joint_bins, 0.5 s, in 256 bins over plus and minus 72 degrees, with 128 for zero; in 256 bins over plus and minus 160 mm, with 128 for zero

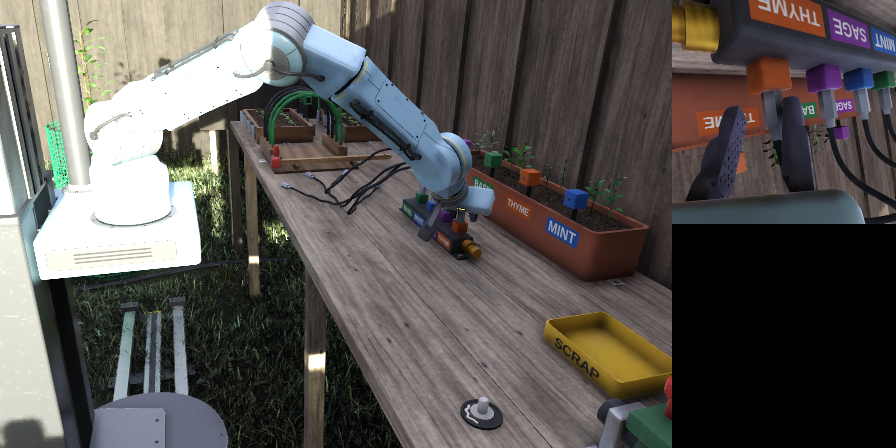R joints 49 60 33 81 17 42 -111, 681 -210 78, 50 50 -71, -71 70 -1, 29. Torso joints 531. Base. Camera 159 -1092 448, 27 89 -37, 96 -28 3

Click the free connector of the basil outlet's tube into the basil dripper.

130 107 126 139 133 136 137 104 127 128 128 128
